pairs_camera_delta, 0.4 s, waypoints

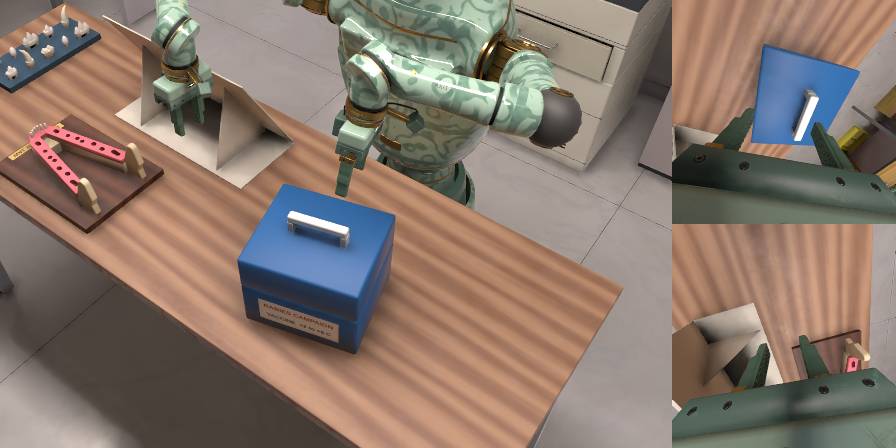R -296 -204 1502, -3 68 73, -64 55 -54, 42. L 26 -84 1298, -17 75 64, -35 57 -75, 80. Base. Camera 1215, 0 -66 -75

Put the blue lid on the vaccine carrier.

R: position x=-1 y=+0 z=+0 | L: position x=+7 y=-5 z=+5 rotation rx=+0.5 ry=+0.0 rz=-0.1 | base forward=+0 left=+0 turn_left=+0.0
